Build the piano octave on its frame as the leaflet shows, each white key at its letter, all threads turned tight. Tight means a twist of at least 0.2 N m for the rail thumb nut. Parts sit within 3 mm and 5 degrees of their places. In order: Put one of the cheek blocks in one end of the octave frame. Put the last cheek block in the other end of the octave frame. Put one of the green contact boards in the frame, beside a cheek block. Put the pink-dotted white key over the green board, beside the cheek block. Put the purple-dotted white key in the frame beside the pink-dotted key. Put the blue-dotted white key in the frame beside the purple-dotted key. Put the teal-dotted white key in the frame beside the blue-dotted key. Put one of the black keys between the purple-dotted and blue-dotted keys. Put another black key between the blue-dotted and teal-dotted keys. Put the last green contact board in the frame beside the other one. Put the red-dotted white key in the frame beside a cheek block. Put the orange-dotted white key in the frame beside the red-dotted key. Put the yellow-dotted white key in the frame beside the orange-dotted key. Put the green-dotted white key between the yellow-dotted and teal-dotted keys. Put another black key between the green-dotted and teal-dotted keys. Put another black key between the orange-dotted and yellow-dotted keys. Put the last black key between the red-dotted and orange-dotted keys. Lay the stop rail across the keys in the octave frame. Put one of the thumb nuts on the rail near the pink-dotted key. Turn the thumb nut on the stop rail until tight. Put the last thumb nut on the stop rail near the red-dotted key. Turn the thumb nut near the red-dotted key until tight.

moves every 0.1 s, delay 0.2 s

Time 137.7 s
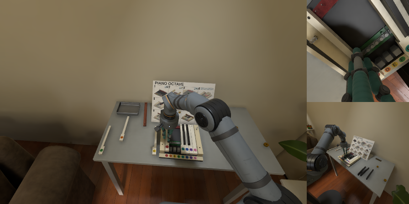C541 R525681379500600501600500491021e550581332

hold
R500494499
R499485500500500500510
R490482503
R476485507
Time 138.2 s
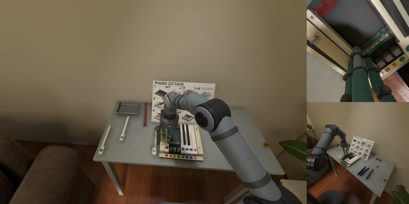C541 R525680379500600501600500491025e550581332

R462491511
R454497514
R450499515500500501500
R449499516
R450500516
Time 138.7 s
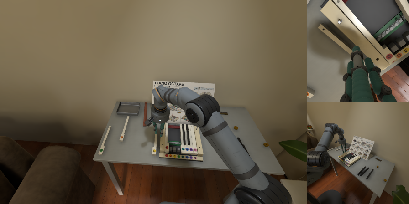C541 R510673384500600501600500491029e540581337

R449500515e462518515
R449500515
R449500515501501501500
R449500516
R449500516502500501500
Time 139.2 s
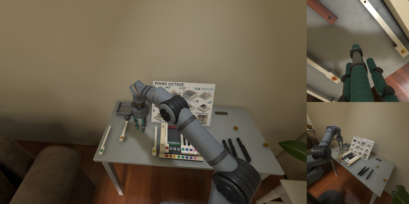C541 R482674392499600500600501490036e519590347

R454505514
R463512512
R476517508
R489519505
R498514503
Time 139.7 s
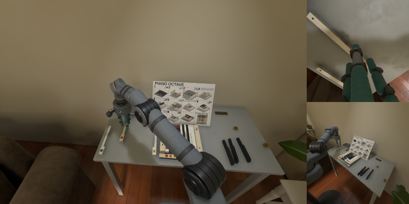C541 R457676400499600501599501490036e495601353

R500505502501500501500
hold
hold
hold
R500502501
